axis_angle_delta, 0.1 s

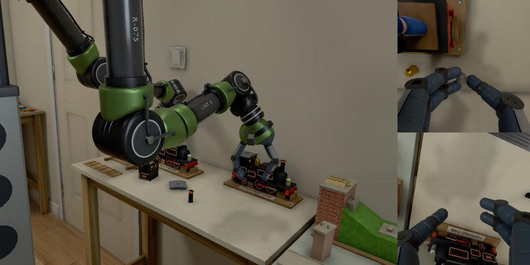R 454 -277 131, 0 0 -100, -42 91 0, 46, tips 0 -32 145, 12 31 147, -12 31 147. L 641 270 62, 0 0 -100, 6 100 0, 6, tips 0 12 145, 12 -12 146, -12 -11 146. Base. Camera -269 -682 452, 74 62 -25, 65 -76 4

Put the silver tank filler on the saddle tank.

right position: 0.1 0.0 0.0; gripper: 4.6; thumb: 0.0 0.1 0.0; index: 0.0 0.0 0.0; middle: 0.0 0.0 0.0
left position: 0.1 0.0 0.1; gripper: 0.0; thumb: 0.0 -0.4 -0.2; index: 0.0 0.4 -0.2; middle: 0.0 0.3 -0.1
base: 0.0 0.0 0.0
